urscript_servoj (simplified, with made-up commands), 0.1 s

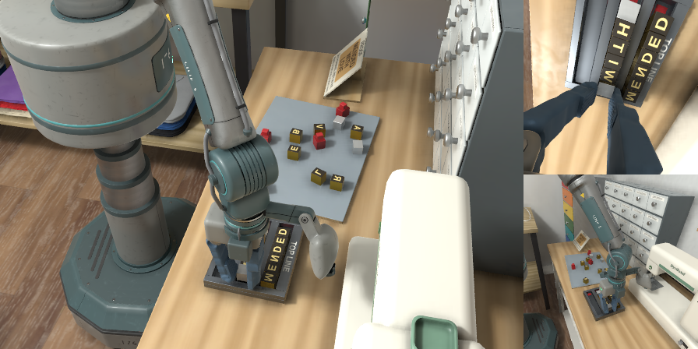R joints 54 63 82 0 34 46, 402 -510 803, 0 0 -100, 99 -16 0, 23. Torso joints 266. Camera 489 -1059 1581, -8 71 -70, 100 9 -2
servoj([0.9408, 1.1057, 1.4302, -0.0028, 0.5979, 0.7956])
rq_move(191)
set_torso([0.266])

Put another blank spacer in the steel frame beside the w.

servoj([0.9407, 1.1156, 1.4239, -0.0022, 0.5949, 0.7952])
rq_move(255)
